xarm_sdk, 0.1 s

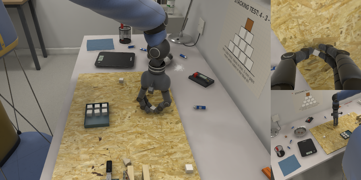R 822 22 36, -1 0 -100, -99 14 1, 15, tips 0 -19 176, 15 17 178, -15 20 178. Base. Camera 888 -632 613, -17 78 -60, 98 21 0
arm.set_servo_cartesian([821.5, 21.8, 36.3, 179.2, 0.0, -98.2])
arm.set_gripper_position(82)
arm.move_thumb(0.0, -18.9, 176.3)
arm.move_index(15.2, 17.1, 177.6)
arm.move_middle(-15.2, 19.6, 178.0)
base.move(0.0, 0.0, 0.0)

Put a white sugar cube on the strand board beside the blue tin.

arm.set_servo_cartesian([821.7, 21.7, 36.1, 179.2, 0.0, -98.2])
arm.set_gripper_position(0)
arm.move_thumb(0.0, -13.6, 174.5)
arm.move_index(15.2, 14.8, 176.9)
arm.move_middle(-15.2, 15.3, 176.3)
